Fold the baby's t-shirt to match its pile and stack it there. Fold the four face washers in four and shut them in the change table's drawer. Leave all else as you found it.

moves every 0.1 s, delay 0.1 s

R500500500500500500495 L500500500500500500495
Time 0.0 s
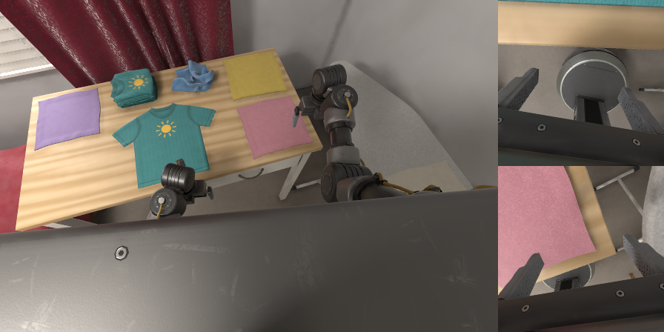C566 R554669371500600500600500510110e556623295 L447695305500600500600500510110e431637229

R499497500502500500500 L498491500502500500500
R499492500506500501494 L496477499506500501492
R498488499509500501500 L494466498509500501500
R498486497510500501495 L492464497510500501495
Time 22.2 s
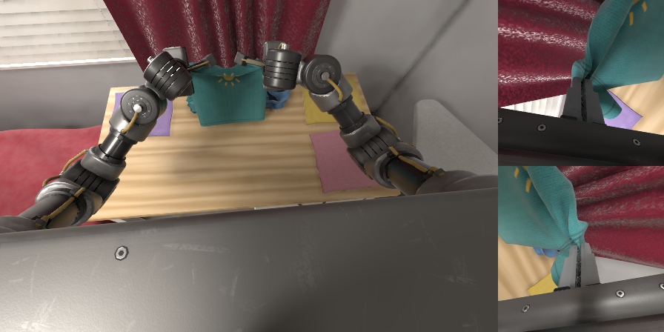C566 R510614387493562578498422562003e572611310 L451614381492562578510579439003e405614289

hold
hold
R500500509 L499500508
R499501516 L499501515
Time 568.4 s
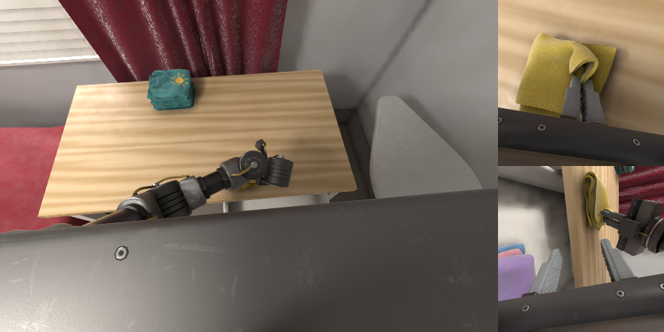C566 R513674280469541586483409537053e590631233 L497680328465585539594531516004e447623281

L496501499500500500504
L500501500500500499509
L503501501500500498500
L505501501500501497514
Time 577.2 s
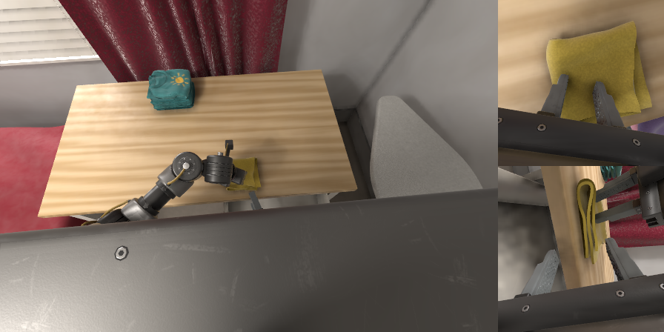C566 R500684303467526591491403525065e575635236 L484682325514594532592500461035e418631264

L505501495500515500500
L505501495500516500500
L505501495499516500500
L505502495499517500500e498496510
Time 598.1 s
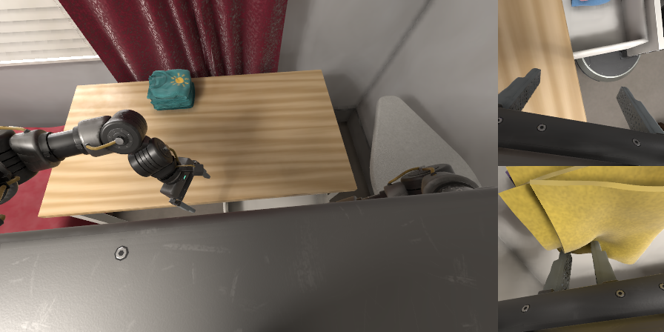C566 R539713288497596526400500490027e603616289 L458662300535593488469500405105e376589294

R501493499
R501490499
R501488500
R500486500
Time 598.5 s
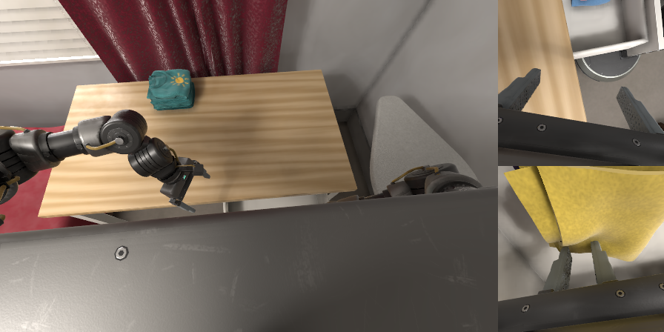C566 R539709288497597526401500490028e604615289 L458662300535593488469500405105e376589294

R500486499500500500503
R501484499
R501482498500500500506
R500481497
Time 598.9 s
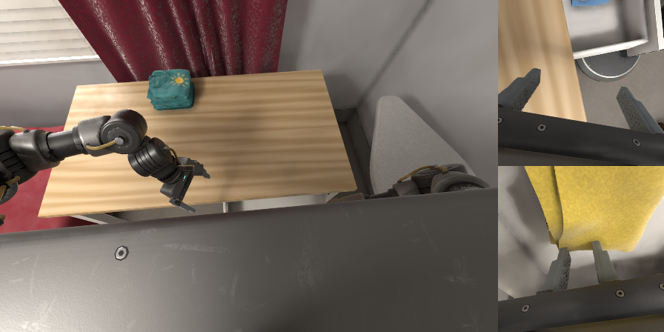C566 R539703287497597526401500490034e607614289 L458662300535593488469500405105e376589294

R500480495500500499503
R500478495
R500476494500500500503
R500476494
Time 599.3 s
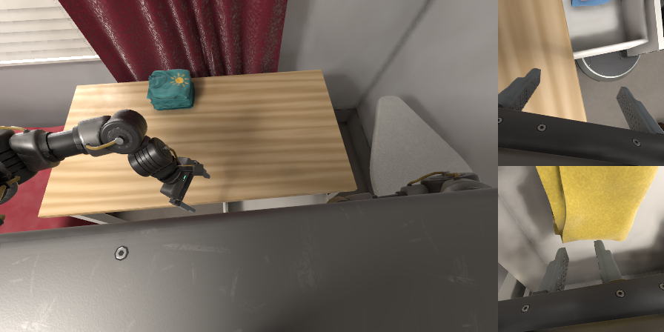C566 R539695285498597526401500490040e610614284 L458662300535593488469500405105e376589294

R501481495
R501489497
hold
hold
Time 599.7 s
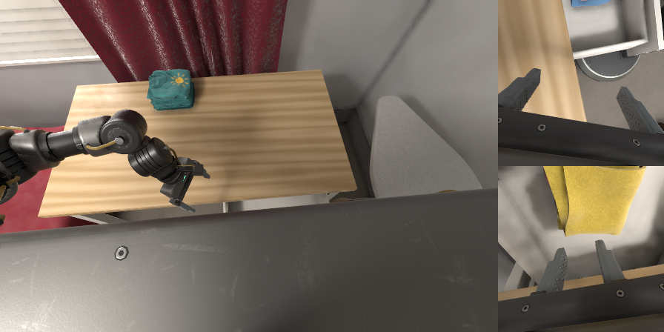C566 R539688284497597526401500490040e614616273 L458661300535593488469500405105e375589295

hold
hold
R498487493499504505500e509499484
R495475486497508511500e517496474
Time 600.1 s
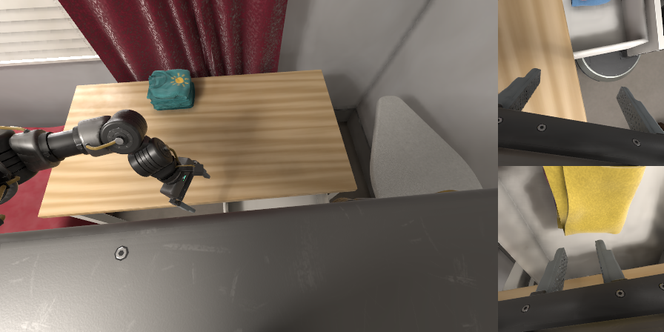C566 R539688284497597526400500490040e614616273 L458662300535593488469499405105e376589294

R495477483496509513500e518486499
R495488485496508511500e514479528
R496496488496508510500e510481528
R497499488496509510500e510491502
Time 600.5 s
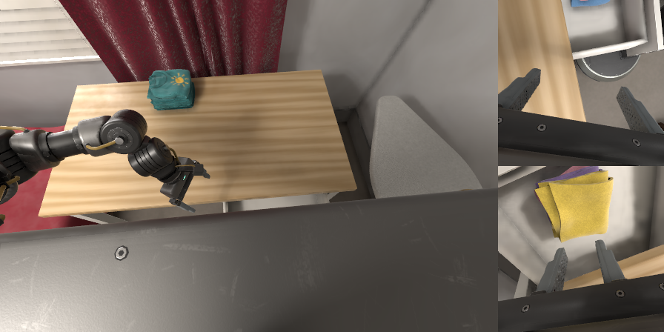C566 R537681278485596521401484502040e620611273 L458661300535593488469500405105e375589295

R497499487498509511500e509500479
R497499483499510511500e508505464
R497499483501511511497
R496499483502512511500
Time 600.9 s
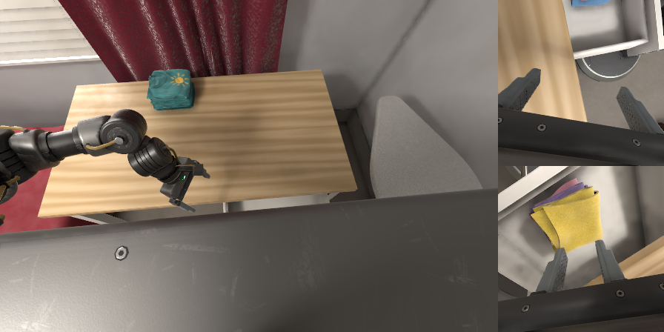C566 R536680271473594521406470516040e624610268 L458661300535593488469500405105e375589294

R496499484503513511500
R496499484504513510500
R496499483505513509500
R496498482506514508500
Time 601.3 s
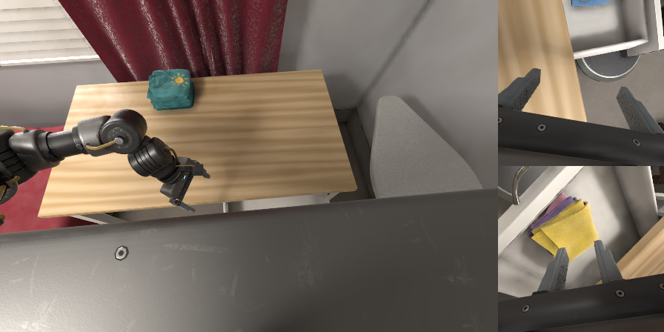C566 R534679264464589529416456531037e624612251 L458661300535593488469499405105e376589294

R496497481506514507500
R496497481507515507500
R496497481507515506497
R496496481507515506500
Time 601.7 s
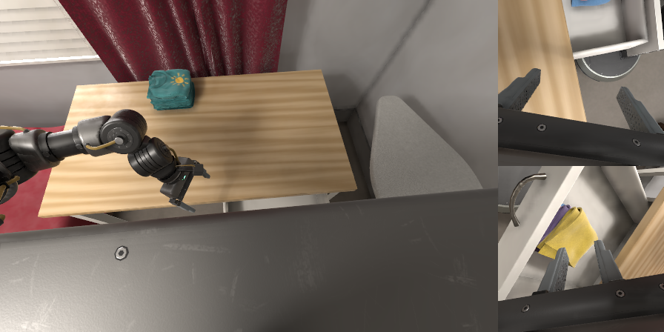C566 R533678257463582544428445542037e620615235 L458661300535593488469500405105e375589294

R496496481507515505500e483500456
R497496481507515505500e482496452
R498496481507514504500e482493452
R500502479507511505500e487490458
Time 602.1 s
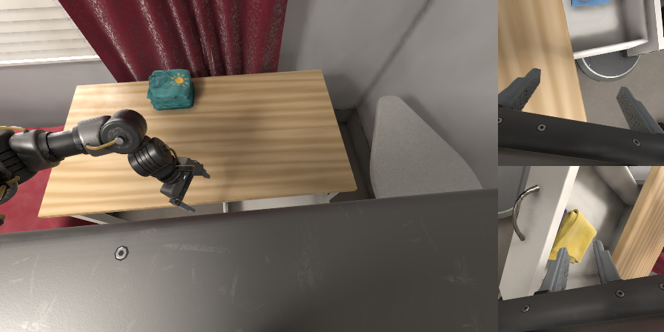C566 R532677250467574558442435550034e614615217 L458661300535593488469500405105e376589294

R503511477507507505500e491489469
R504517477507504506500e493493480
R505518478507503506500e491498487
R503518480506503506500
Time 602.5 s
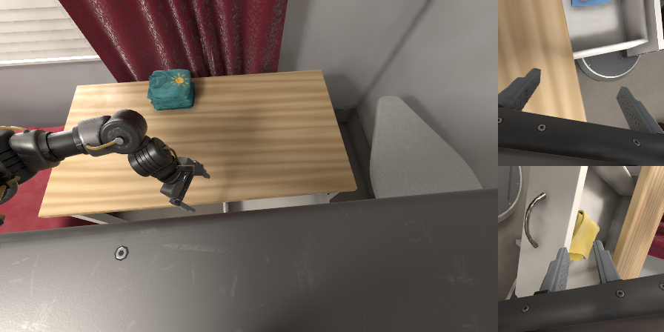C566 R533681241468565569452426548034e610611204 L458662300535593488469500405105e376589294

R502518483506503506500e484501486
R502519487507503506500e481500483
R502519490506503505500e479502484
R501520495505503505500
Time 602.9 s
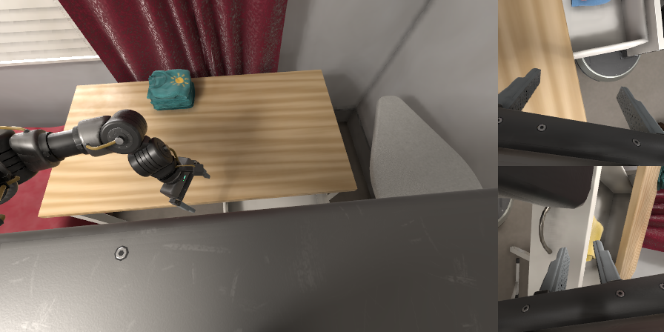C566 R534689234466556576461418542034e603612198 L458662300535593488469500405105e376589294

R500520498504502506500
R500521501504501506500
R499521501503501506500
R499521501503501506500
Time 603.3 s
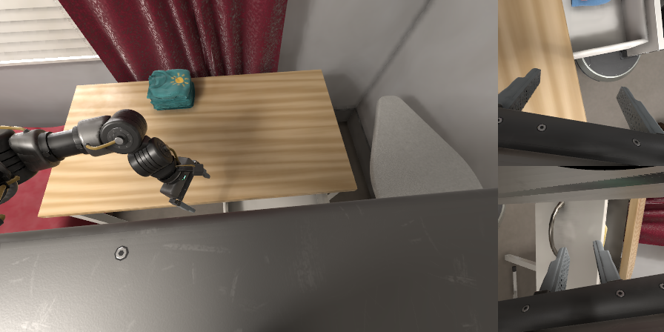C566 R534697234464548580469413538034e594615195 L458661300535593488469500405105e376589294

R498521500503501506500
R498522501504501506500
R497522502504502506500
R497522502503501506500
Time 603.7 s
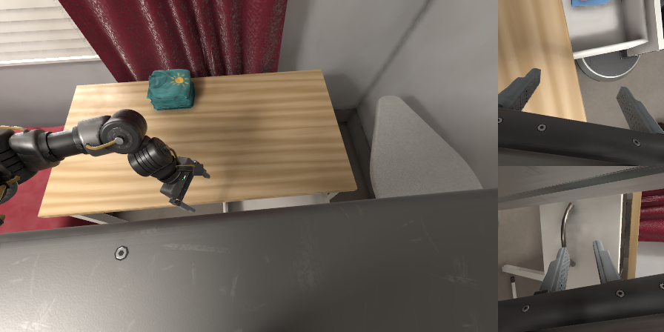C566 R533705234461540583478408533034e581619195 L458661300535593488469500405105e375589294

R497523501502501506500
R498516499501501504500
R498507498
R500502499500500500500
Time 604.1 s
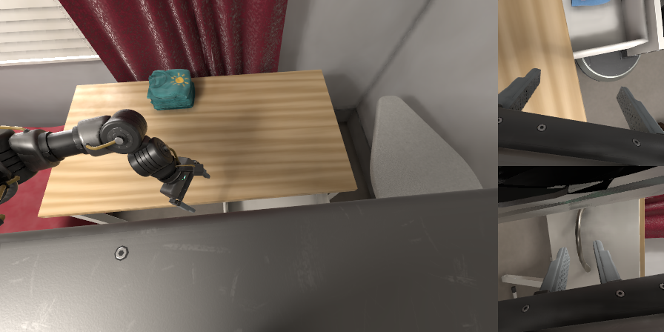C566 R532712234460534585485406531034e559624199 L458661300535593488469500405105e376589294

hold
R501501500
hold
hold
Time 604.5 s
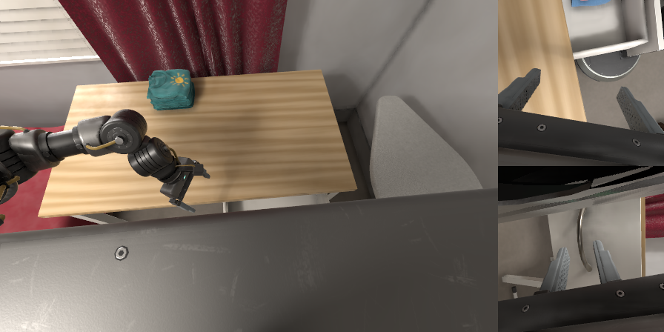C566 R532713234459534585485406531034e558624200 L458661300535593488469500405105e375589294

R497502505
R496504510
R494505513
R494505512
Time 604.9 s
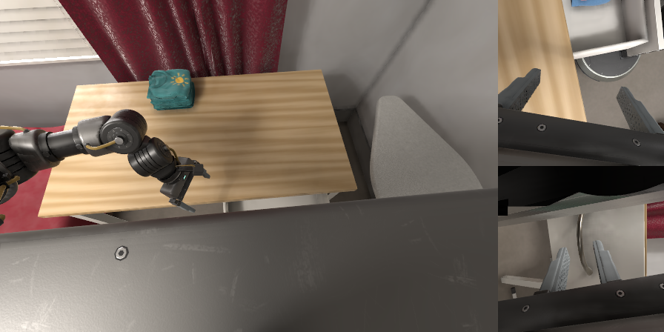C566 R531714237459534585485406531034e557625201 L458661300535593488469500405105e376589294

R494505512
R495504511
R496503507
R498501503
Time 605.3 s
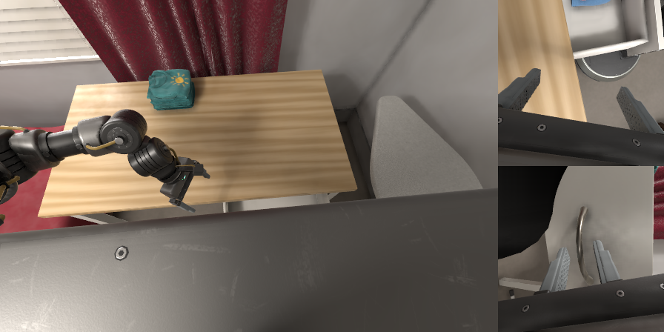C566 R529715241459534585485406531034e556626204 L458661300535593488469500405105e376589294

hold
R501500500500500500466
hold
hold
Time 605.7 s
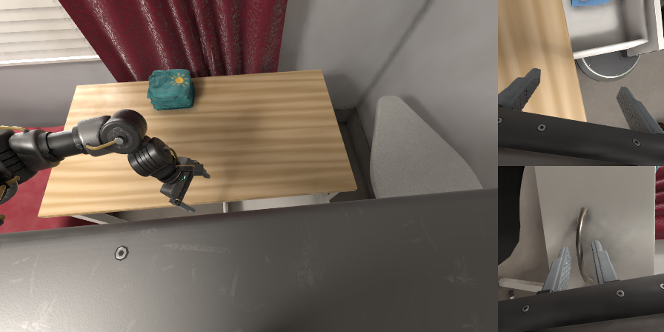C566 R528716242459534585485406531022e556627204 L458661300535593488469500405105e376589294

hold
hold
hold
hold
hold
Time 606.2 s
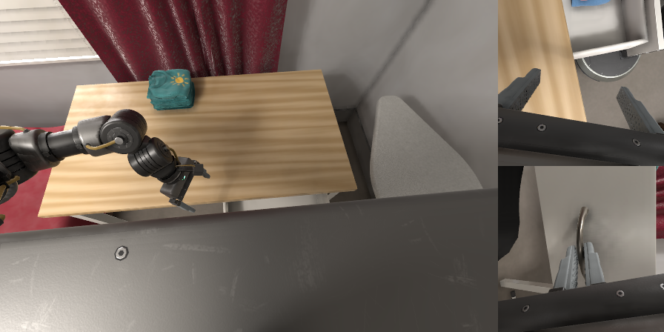C566 R528716242459534585486406532010e556627204 L458661300535593488469500405105e376589294

R499499501
R499499502
R499499504
R499499506
R499499509
R499499511
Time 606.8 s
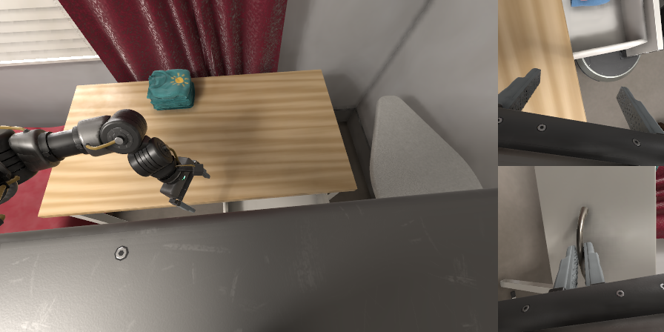C566 R528716243459535585486406532010e556627205 L458661300535593488469500405105e375589295

R498499513
R498499514e502503507
R498499515
R498499517
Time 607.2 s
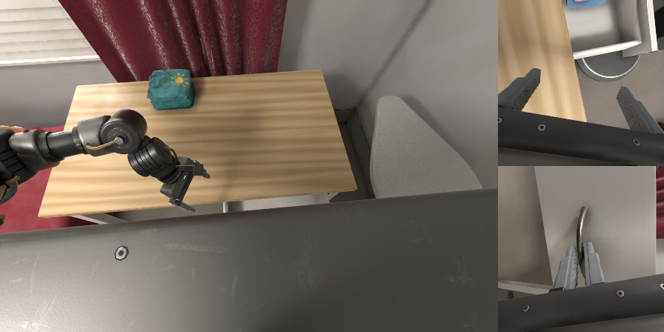C566 R528716247460535585486406532010e557628206 L458661300535593488469500405105e375589294

R498499519
R498499520
R497499521
R497499522
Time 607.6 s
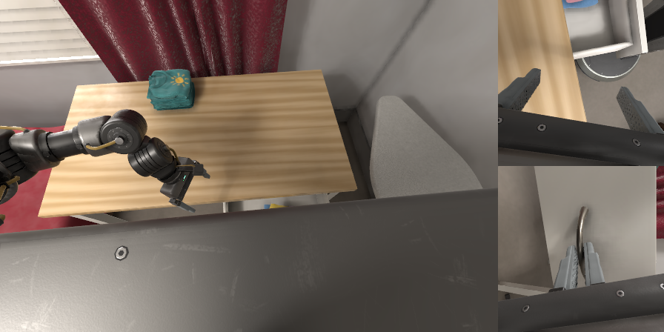C566 R527716254460535585486406532010e561629209 L458661300535593488469500405105e375589294

R497499522
R497499523
R497499524
R497499526
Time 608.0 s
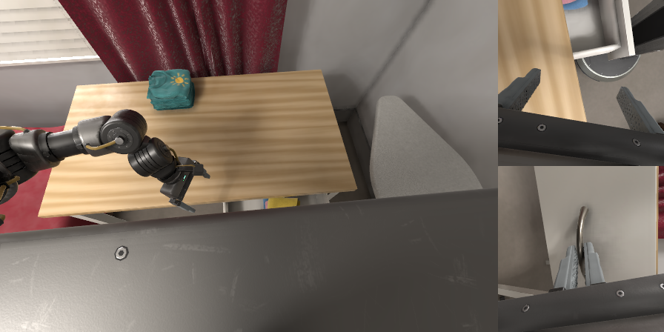C566 R526716262460535585486406532010e566631214 L458661300535593488469500405105e375589294

R497499526
R497499526
R497499525
R497499525
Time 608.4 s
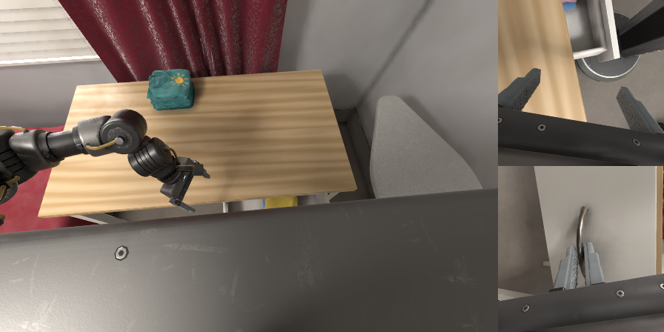C566 R525716272460535585486406532010e571632219 L458661300535593488469500405105e375589294

R496499525
R496499526
R496499525
R496499524
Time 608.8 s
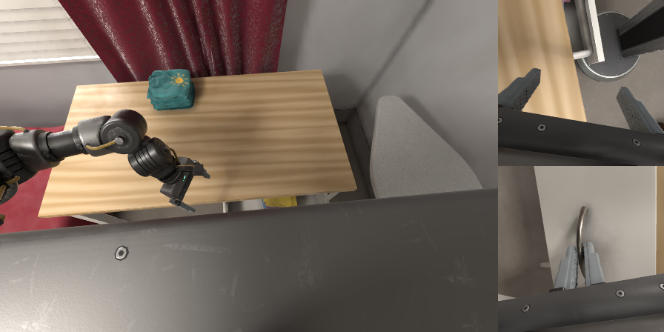C566 R524716282461535585486406532010e574633225 L458661300535593488469500405105e375589294

R497499523
R497499523
R497499522
R497499521
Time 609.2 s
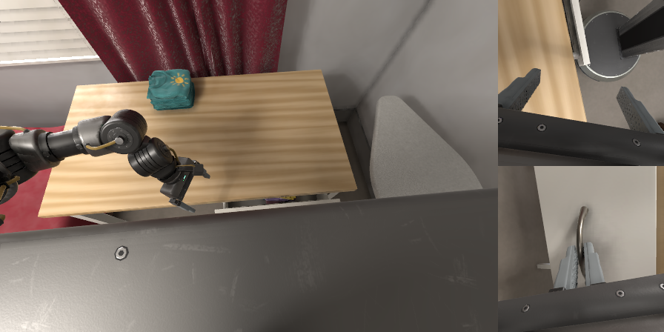C566 R524716292461535585486406532010e575634231 L458661300535593488469500405105e375589294

R497499519
R497499517
R497499516
R497499515
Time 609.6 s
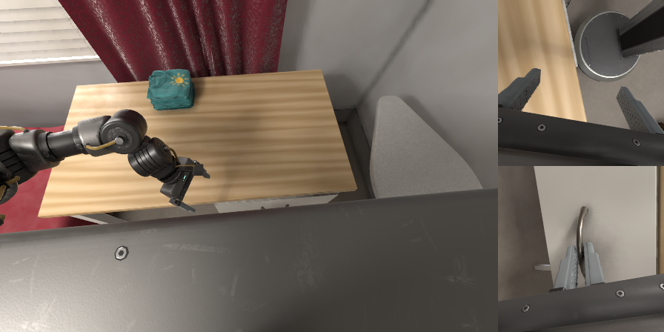C566 R523716299461535585486406532010e576635235 L458661300535593488469500405105e375589294

R497499513
R497499511
R497499509
R498499506
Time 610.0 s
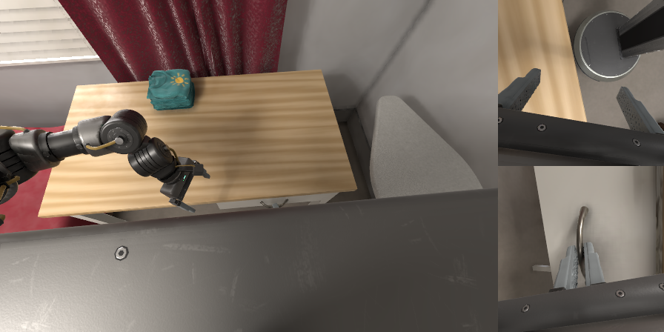C566 R522716304461535585486406532010e575635238 L458661300535593488469500405105e375589294

R498499502
R498499501
hold
hold
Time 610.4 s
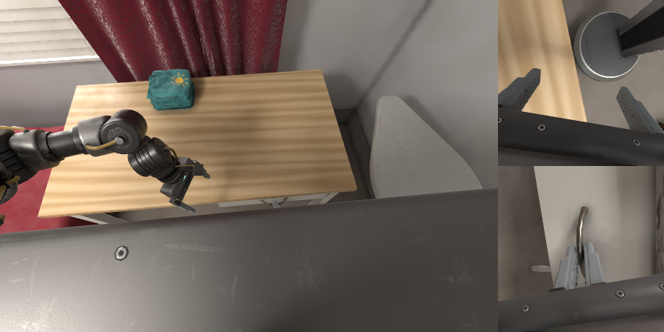C566 R522716306461535585486406532010e575635240 L458661300535593488469500405105e375589294

hold
R498499502
hold
R498499503
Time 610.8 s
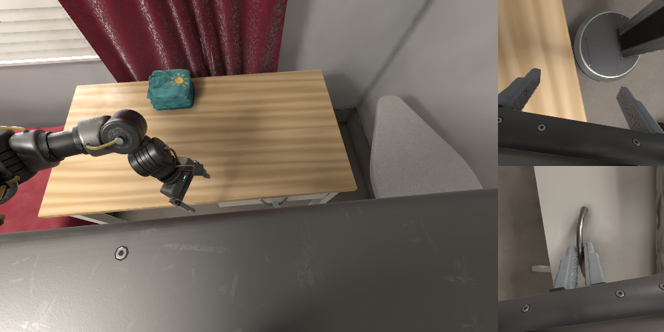C566 R522716306460535585486406532010e575635240 L458661300535593488469500405105e375589294

R498499504
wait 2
R498499503501498499514
R498499502501498499528
R498499501
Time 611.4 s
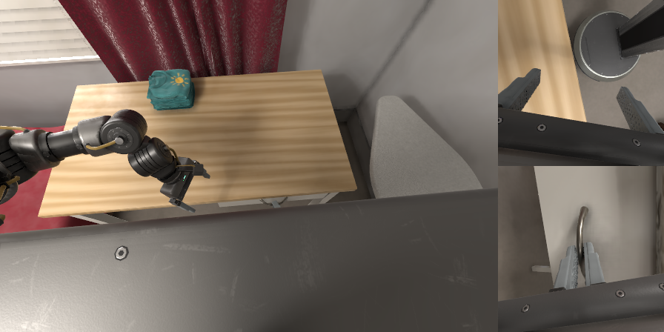C566 R522716306460535585486406532011e576635240 L458661300535593488469500405105e375589295

R500500498501498499522
R504498492
R507496486
R509494483
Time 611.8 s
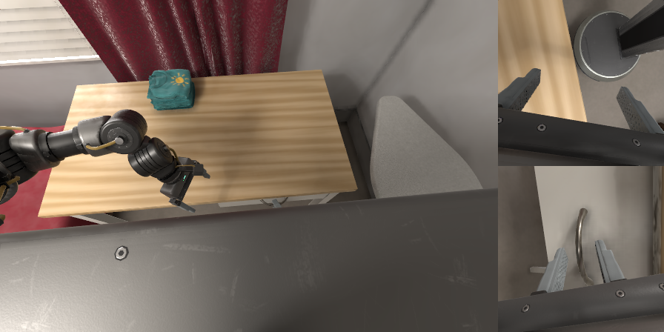C566 R523715305459534585485406531039e577635239 L458662300535593488469500405105e376589294

R509494482500500500503e513497492
R508493483e513497493
R507493483500500500512
R507492483
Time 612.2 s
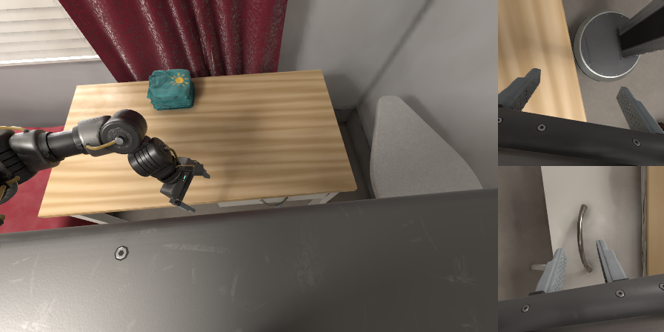C566 R526712298459534585485406531049e582634236 L458661300535593488469500405105e376589294

R507491483500500500513
R507489484
R507489484500500500512
R506489484
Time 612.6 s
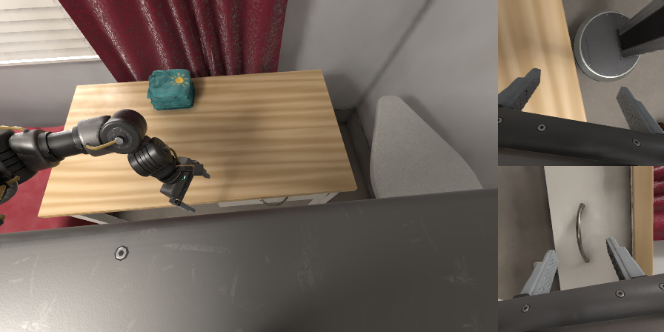C566 R529709291459535584485406531074e588632232 L458661300535593488469500405105e376589294

R506488483501500500513
R506487484
R506487484500500500513
R505486484
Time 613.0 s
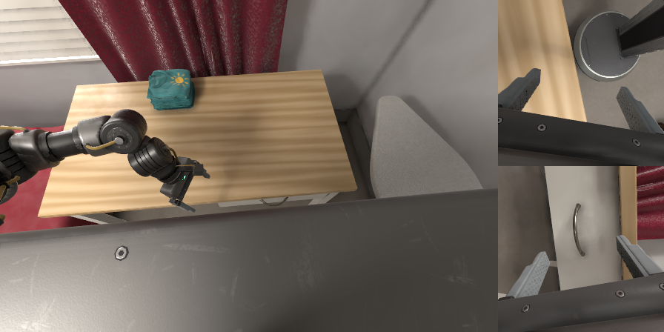C566 R532704285459534585485406531099e593629228 L458661300535593488469500405105e376589294

R504486485
R503491490
hold
hold
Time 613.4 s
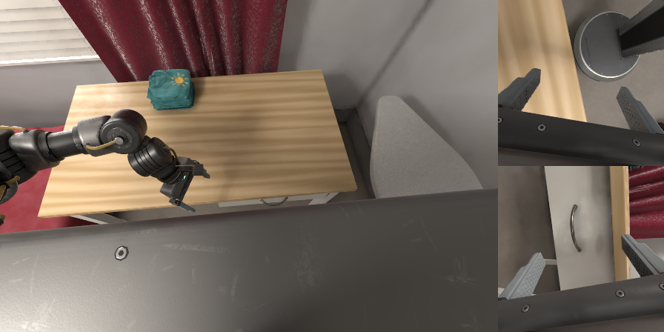C566 R533699280459535584485406531105e598626225 L458661300535593488469500405105e376589294

hold
hold
hold
hold
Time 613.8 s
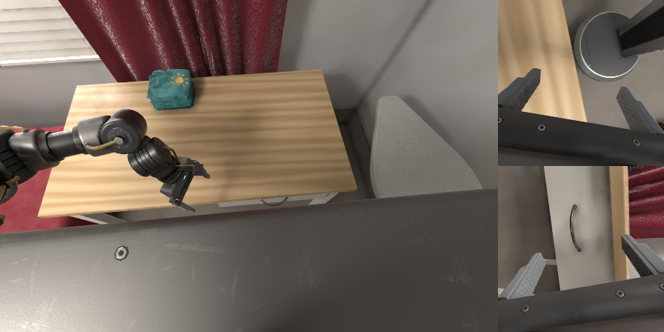C566 R533699280459535585485406531105e598626225 L458661300535593488469500405105e376589294

hold
hold
hold
hold
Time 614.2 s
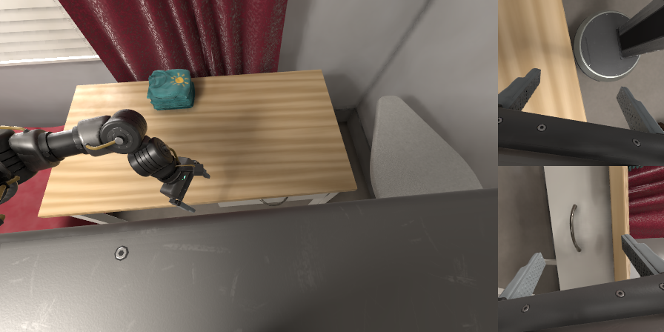C566 R533699280459535585485406531105e598626225 L458661300535593488469500405105e376589294

done
